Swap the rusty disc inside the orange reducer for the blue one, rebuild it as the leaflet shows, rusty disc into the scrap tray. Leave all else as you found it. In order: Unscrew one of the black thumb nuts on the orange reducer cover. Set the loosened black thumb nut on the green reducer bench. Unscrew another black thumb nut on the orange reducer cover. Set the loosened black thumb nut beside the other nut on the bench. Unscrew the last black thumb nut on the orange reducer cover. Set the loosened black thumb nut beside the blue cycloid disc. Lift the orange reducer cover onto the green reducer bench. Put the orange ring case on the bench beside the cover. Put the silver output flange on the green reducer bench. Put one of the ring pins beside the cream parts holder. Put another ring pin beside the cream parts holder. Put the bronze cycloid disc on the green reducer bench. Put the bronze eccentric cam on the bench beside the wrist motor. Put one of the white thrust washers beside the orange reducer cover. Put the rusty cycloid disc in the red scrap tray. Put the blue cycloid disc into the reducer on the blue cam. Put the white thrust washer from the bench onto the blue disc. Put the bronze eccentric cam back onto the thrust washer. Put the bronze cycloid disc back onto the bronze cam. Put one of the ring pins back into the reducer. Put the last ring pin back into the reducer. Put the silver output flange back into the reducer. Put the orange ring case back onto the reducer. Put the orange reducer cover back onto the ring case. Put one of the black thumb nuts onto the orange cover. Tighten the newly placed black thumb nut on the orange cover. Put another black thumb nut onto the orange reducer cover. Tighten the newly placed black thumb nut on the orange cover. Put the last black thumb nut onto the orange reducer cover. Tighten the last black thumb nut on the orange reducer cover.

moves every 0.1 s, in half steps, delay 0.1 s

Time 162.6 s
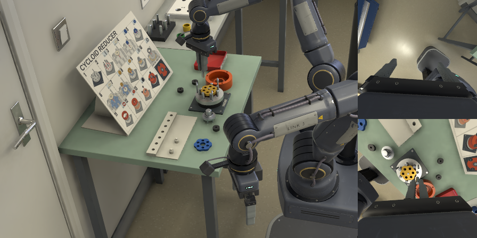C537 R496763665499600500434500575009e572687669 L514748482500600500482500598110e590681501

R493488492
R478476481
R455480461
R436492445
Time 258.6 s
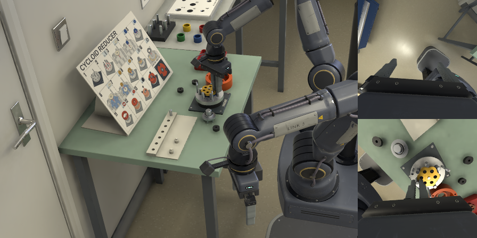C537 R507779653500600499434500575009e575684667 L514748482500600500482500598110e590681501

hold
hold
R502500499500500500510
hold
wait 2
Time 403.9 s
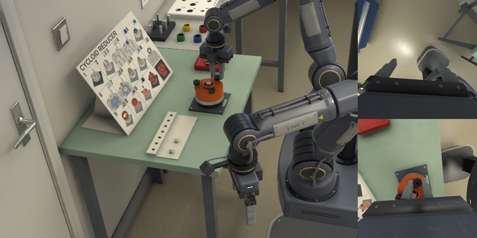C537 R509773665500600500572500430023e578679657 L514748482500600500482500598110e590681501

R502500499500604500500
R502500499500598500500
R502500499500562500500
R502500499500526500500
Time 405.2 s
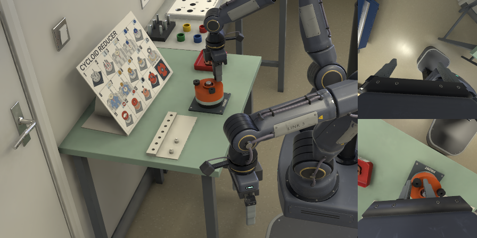C537 R509773665500600500522500403031e577678654 L514748482500600500482500598110e590681501

R502500499500456500500
R503498501500416500500
R501498502500396500500
R501498502500394500500
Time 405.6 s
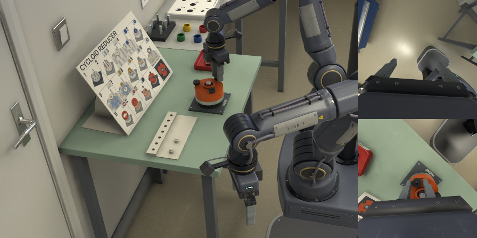C537 R509773665500600500559500420031e578678656 L514748482500600500482500598110e590681501

R502500499500392500500
R502498499500392500500
R502498499500396500500
R501498502498396501500
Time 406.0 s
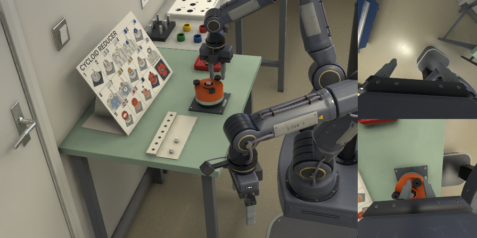C537 R509773665500600500599500487031e578679659 L514748482500600500482500598110e590681501

R503500501498394501500
R502500499500394500500
R502498499501394502500
R500498500500396500500
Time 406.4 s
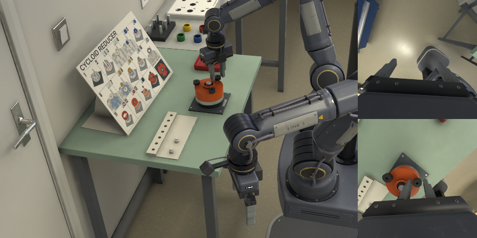C537 R509773665500600500579500561031e579680661 L514748482500600500482500598110e590681501

R502498499500392500500
R502500499500394500500
R503500501500394500500
R503500501500396500500
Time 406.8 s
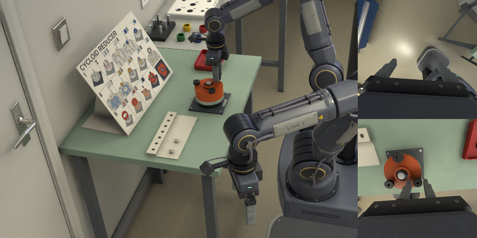C537 R509773665500600500512500599031e580681664 L514748482500600500482500598110e590681501

R502498499500394500500
R502498499500392500500
R500500500501392502500
R500500500501396502500
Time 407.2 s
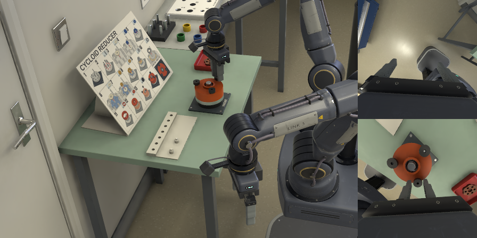C537 R508773665500600500429500571031e580682666 L514748482500600500482500598110e590681501

R502498499500396500500e503510518
R503498501500394500500
R503500501500394500500
R502500499500394500500
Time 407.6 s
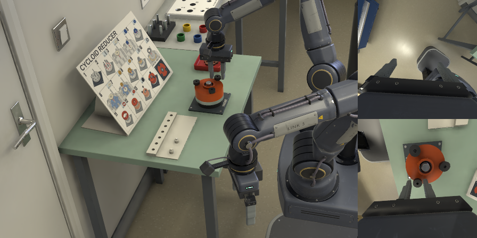C537 R509773665500600500401500510031e581684670 L514748482500600500482500598110e590681501

R502500499500394500500
R502498499500392500500
R502498499501394502500
R500498500501402502500
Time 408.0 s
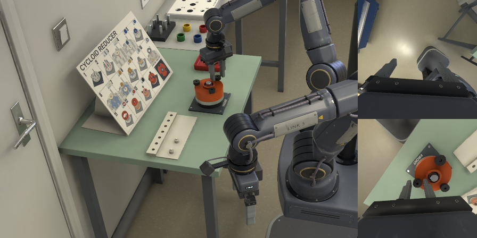C537 R509773665500600500423500436031e581686673 L514748482500600500482500598110e590681501

R502500499500436500500
hold
hold
R501498502500500500481
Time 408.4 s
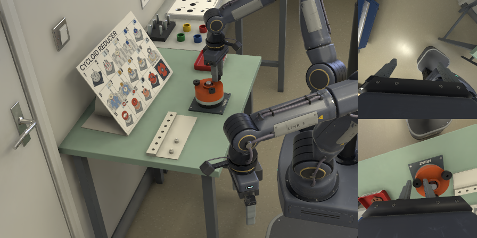C537 R509773665500600500452500412031e581686674 L514748482500600500482500598110e590681501

hold
hold
R502500499
hold
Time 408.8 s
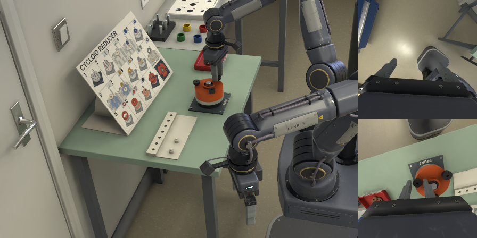C537 R508773665500600500452500412024e581686674 L514748482500600500482500598110e590681501

hold
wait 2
R502500499500544500500
R502500499500590500500
R502500499500608500500
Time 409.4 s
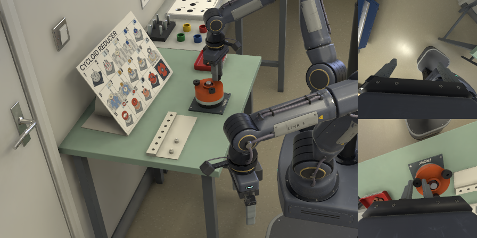C537 R508773665500600500434500425024e581686672 L514748482500600500482500598110e590681501

R502500499500606500500
R502500499500604500500
R502500499500608500500
R502500499500608500500
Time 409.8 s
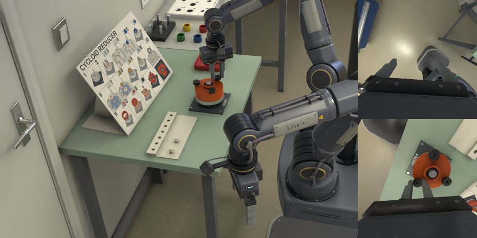C537 R508773665500600500400500495024e581684669 L514748482500600500482500598110e590681501

R502500499500604500500
R502500499500606500500
R502500499500606500500
R502500499500608500500
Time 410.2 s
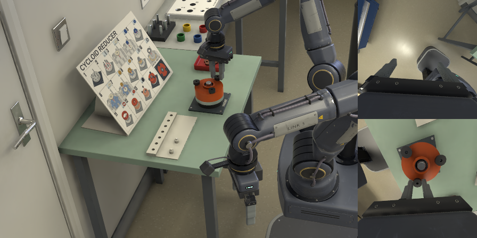C537 R508773665500600500426500567024e580682666 L514748482500600500482500598110e590681501

R502500499500608500500
R502500499500606500500
R502500499500606500500
R502500499500606500500
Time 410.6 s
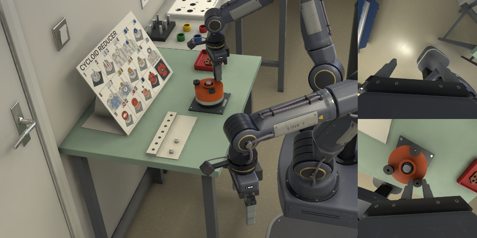C537 R509773665500600500497500600024e580681664 L514748482500600500482500598110e590681501

R502500499500604500500
R502500499500604500500
R502500499500606500500
R502500499500606500500e498498494
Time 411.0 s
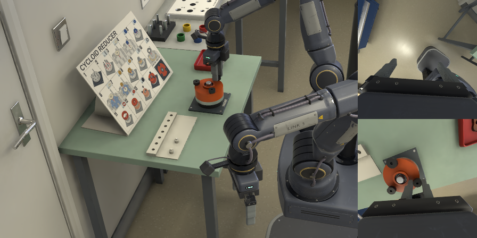C537 R508773665500600500575500566024e579680661 L514748482500600500482500598110e590681501

R502500499500608500500
R502500499500606500500
R502500499500606500500
R502500499500606500500
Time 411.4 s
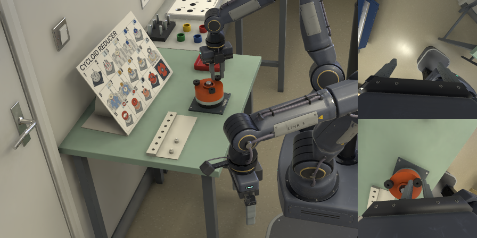C537 R508773665500600500600500492024e578679659 L514748482500600500482500598110e590681501

R502500499500606500500
R502500499500606500500
R502500499500606500500
R502500499500606500500
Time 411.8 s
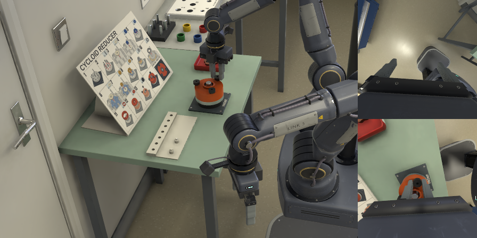C537 R508773665500600500572500430024e577679656 L514748482500600500482500598110e590681501

R502500499500600500500
R502500499500562500500
R502500499500522500500
hold
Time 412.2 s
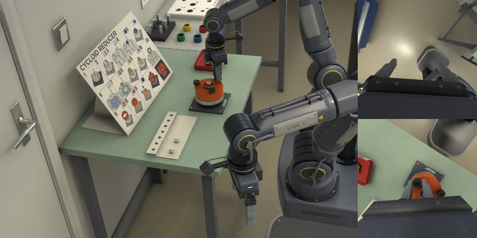C537 R508773665500600500522500402024e577678654 L514748482500600500482500598110e590681501

hold
R502500499500500500510
R502500499500500500507
hold
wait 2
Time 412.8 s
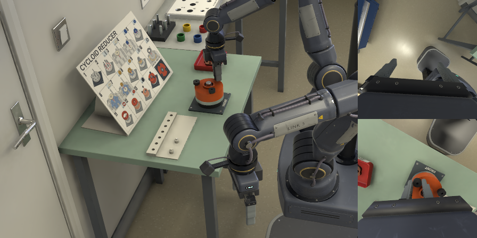C537 R508773665500600500522500402034e577678654 L514748482500600500482500598110e590681501

hold
R503500501500492500500
R503500501500456500500
R502498499500416500500
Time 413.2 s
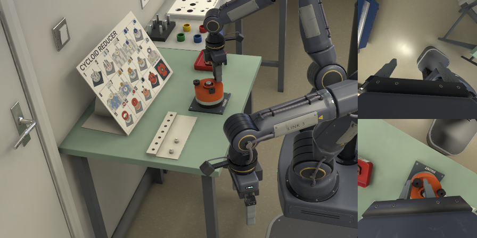C537 R509773665500600500535500406031e577678654 L514748482500600500482500598110e590681501

R503498501500396500500
R503498501500394500500
R502498499498394501500
R500498500498394501500
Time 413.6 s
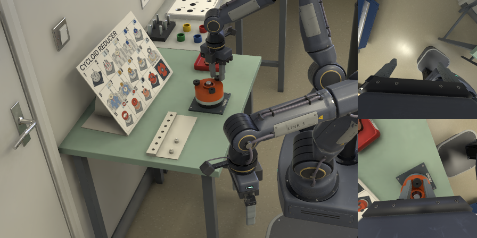C537 R509773665500600500586500449031e578679657 L514748482500600500482500598110e590681501

R501500502500392500500
R503500501500396500500
R502498499500394500500
R502498499501394502500
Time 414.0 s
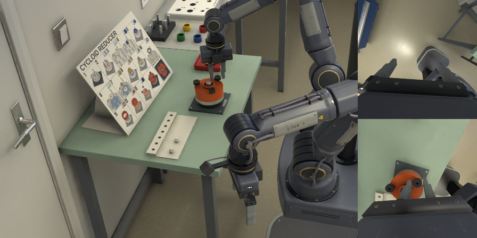C537 R509773665500600500594500535031e578680660 L514748482500600500482500598110e590681501

R502498499501394502500
R502498499500394500500
R501498502500394500500
R501500502500396500500
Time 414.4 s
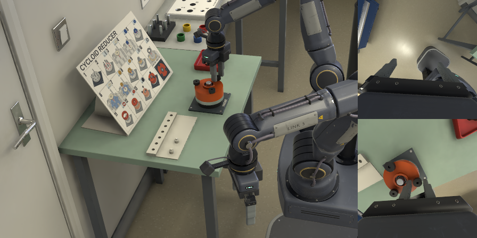C537 R509773665500600500549500587031e579681662 L514748482500600500482500598110e590681501

R502500499500396500500
R502500499500394500500
R503498501500392500500e503508518
R503498501500394500500
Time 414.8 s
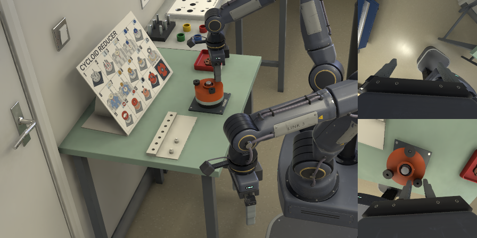C537 R509773665500600500463500593031e580682665 L514748482500600500482500598110e590681501

R502500499500394500500
R502500499501392502500
R502498499501394502500
R503498501500394500500
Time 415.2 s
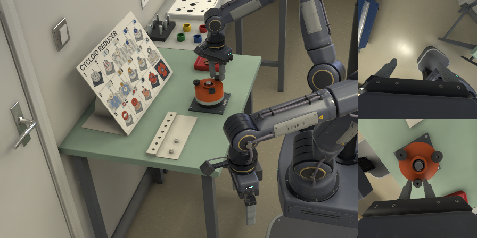C537 R509773665500600500412500548031e581683668 L514748482500600500482500598110e590681501

R502500499500394500500
R500500500500394500500
R500498500501396502500
R502498499501394502500
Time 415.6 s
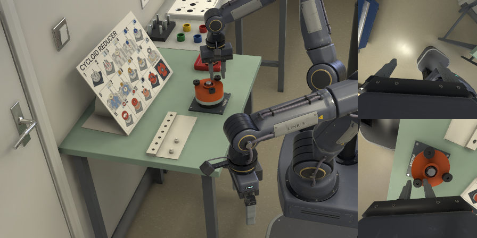C537 R508773665500600500407500462031e581685671 L514748482500600500482500598110e590681501

R503498501500392500500
R503498501500402500500
R502500499500440500500
R502500499500476500500
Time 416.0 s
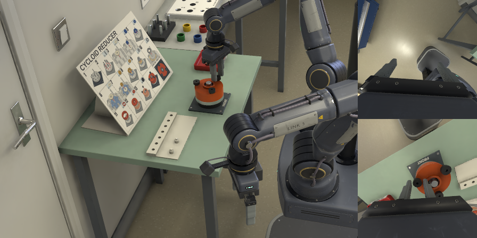C537 R509773665500600500448500415031e581686673 L514748482500600500482500598110e590681501

hold
R502498499501500502481
hold
hold
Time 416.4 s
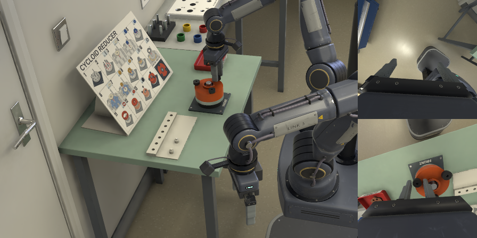C537 R509773665500600500452500412031e582686673 L514748482500600500482500598110e590681501

hold
hold
hold
hold
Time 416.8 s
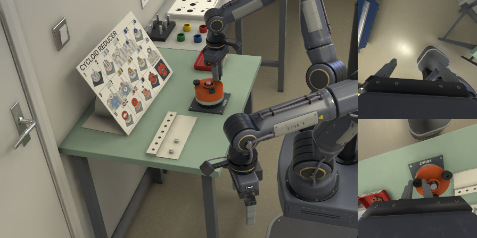C537 R509773665500600500452500412023e582686673 L514748482500600500482500598110e590681501

hold
R500500500500544500500
R500500500500588500500
R500500500500606500500
R500500500500606500500
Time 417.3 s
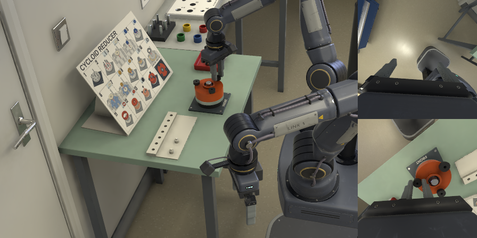C537 R509773665500600500410500457023e581685671 L514748482500600500482500598110e590681501

R502500499500606500500
R502500499500606500500
R503500501500608500500
R503500501500604500500
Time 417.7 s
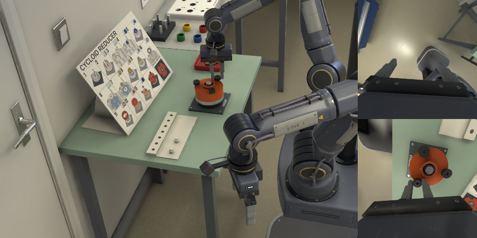C537 R508773665500600500403500524023e580683668 L514748482500600500482500598110e590681501

R503500501500606500500
R503500501500608500500
R502500499500608500500e500498494
R502500499500608500500
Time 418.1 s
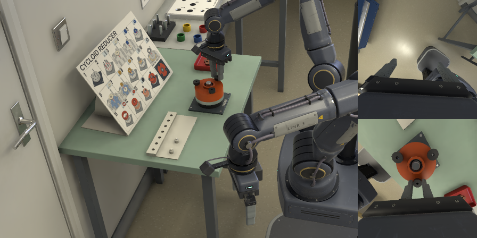C537 R508773665500600500449500586023e580682666 L514748482500600500482500598110e590681501

R504500499500606500500
R504500499500606500500
R504500499500606500500
R504500499500606500500
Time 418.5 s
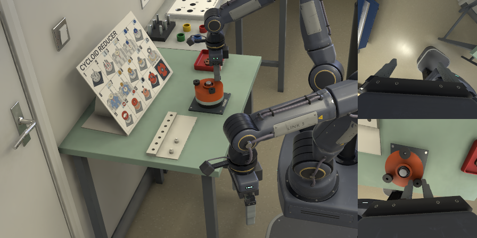C537 R508773665500600500525500597023e579681664 L514748482500600500482500598110e590681501

R504500499500608500500
R504500499500608500500
R504500499500606500500
R503500497500606500500
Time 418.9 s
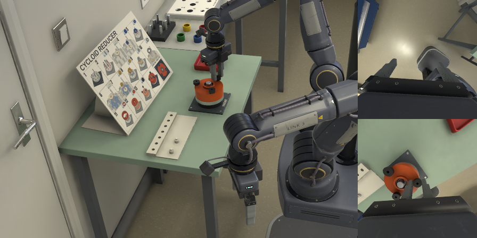C537 R508773666500600500592500540023e579680661 L514748482500600500482500598110e590681501

R503500497500608500500
R503500497500604500500
R503500497498606501500
R501500497498606501500
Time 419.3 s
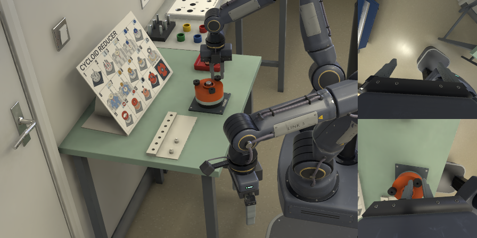C537 R509773666500600500596500472023e578679658 L514748482500600500482500598110e590681501

R501500497500604500500
R501500497500606500500
R501500497500604500500
R501500497500598500500
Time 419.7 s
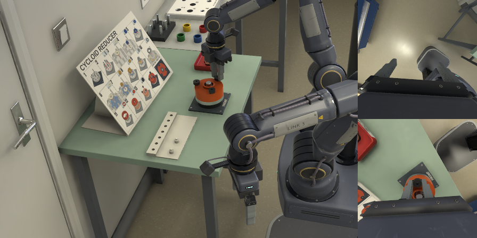C537 R509773665500600500548500412023e577678654 L514748482500600500482500598110e590681501

R501500497500562500500
hold
R501500497498504501500
hold
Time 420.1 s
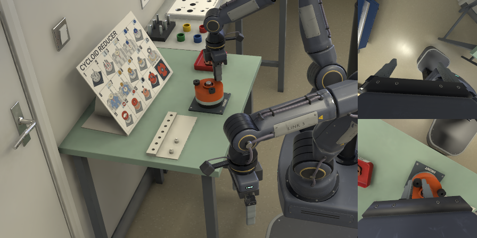C537 R509773665500600500522500402023e577678653 L514748482500600500482500598110e590681501

hold
R499500498500498500510
R499500498500498500508
hold
hold
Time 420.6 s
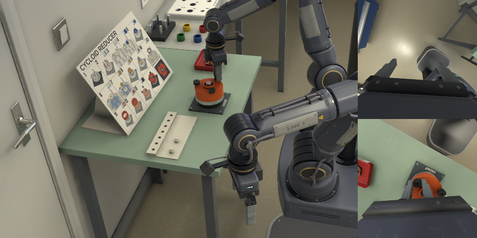C537 R509773665500600500522500402023e577678653 L514748482500600500482500598110e590681501

hold
hold
R503498501500492500500
R503498501500456500500
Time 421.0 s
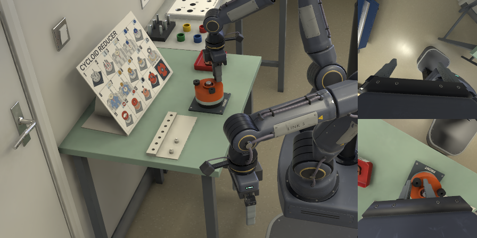C537 R508773665500600500523500403031e577678653 L514748482500600500482500598110e590681501

R503500501498416501500
R503500501498398501500
R503498501501396502500
R502498499501396502500
